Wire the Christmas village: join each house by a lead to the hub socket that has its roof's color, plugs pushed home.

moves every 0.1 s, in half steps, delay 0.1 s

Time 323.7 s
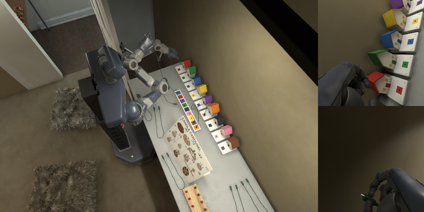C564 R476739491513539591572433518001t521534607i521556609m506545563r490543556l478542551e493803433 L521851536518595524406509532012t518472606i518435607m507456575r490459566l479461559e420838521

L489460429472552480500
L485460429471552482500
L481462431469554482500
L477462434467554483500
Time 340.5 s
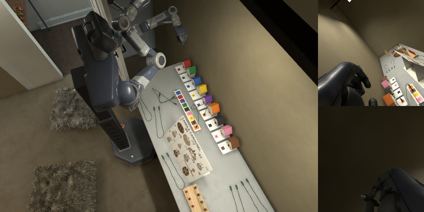C564 R474670499513538591572433518001t518534607i519556609m506545563r490543556l478542551e488736439 L532780511519587454467550580012t518472606i518435607m507456575r490459566l479461559e449765528

R498498496e502490500 L498496496e506488500
R498498496 Le506486502
L498500496
R500500494 L498500496
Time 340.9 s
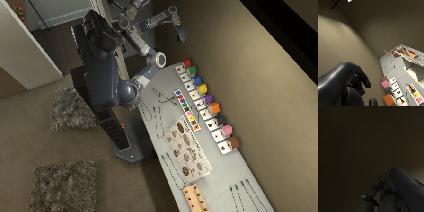C564 R474669499513538591572433518001t518534607i519556609m506545563r490543556l478542551e489735439 L532779511519587453467550580012t518472606i518435607m507456575r490459566l479461559e449764528

L500498496
R498498496 L500498496
L498498496
hold
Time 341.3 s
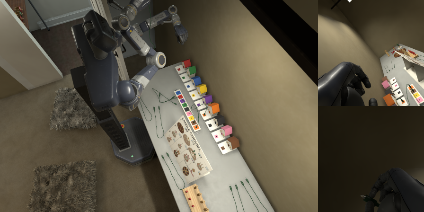C564 R474669499513539591572433518001t518534607i519556609m506545563r490543556l478542551e489735439 L532779511519587454467550580012t518472606i518435607m507456575r490459566l479461559e449764528

hold
hold
hold
hold
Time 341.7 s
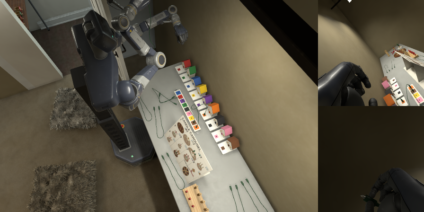C564 R474669499513538591572433518001t518534607i519556609m506545563r490543556l478542551e489735439 L532779511519587454467550580012t518472606i518435607m507456575r490459566l479461559e449764528

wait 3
L498502496
R498510496 L498510496
R500522496e500516500 L500520496e506512500
R500532494e500526500 L500530496e506526502
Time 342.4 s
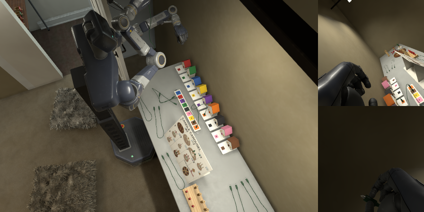C564 R474670499513539591572433518001t518534607i519556609m506545563r490543556l478542551e489737438 L532780511519587454467550580012t518472606i518435607m507456575r490459566l479461559e449765528

R500540496e500534500 L500540498e506534502
R498546496e500540500 L498546498e504536500
R498550496e500542500 L498550496e504538498
R498546494t501505497e500538500 L498544496e504534500
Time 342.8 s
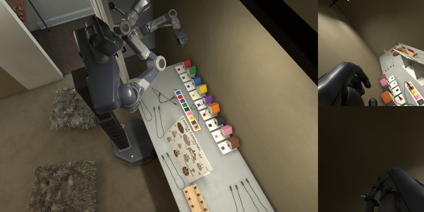C564 R474680499513539591572433518001t518534607i519556609m506545563r490543556l478542551e489747438 L532790511519587453467550580012t518472606i518435607m507456575r490459566l479461559e449774527

R498540494e502534500 L498540496e504532502
R498538494e500530500 L498536496e504532502
R498540496e500532500 L498538496e504534502
R498538496e500532502 L498538496e506534502
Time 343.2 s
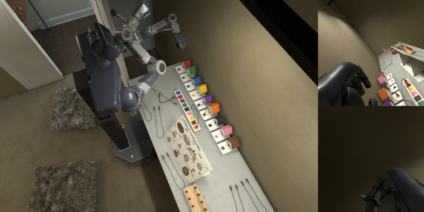C564 R474689498513538591572433518002t519534607i519556608m506545563r490543556l478542551e489756438 L532798511519587454467550580012t518472606i518435607m507456575r490459566l479461559e449783527

R500540496e500534500 L498540498e506534502
R498540496e500534500 L500538496e506532502
R498542496e500536500 L500540496e504534502
R498542496e500536500 L498542496e504536500
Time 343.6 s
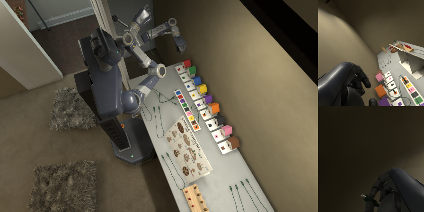C564 R474697499513538591572433518002t519534607i519556608m506545563r490543556l478542551e489764438 L532807511519586453467550580012t518472606i518435607m507456575r490459566l479461559e449792528

R498540496e500534500 L498540498e504534500
R498538496e500532502 L498536496e504532502
R498538496e498532502 L498538496e504532502
R500538494e500532500 L498538496e504532502
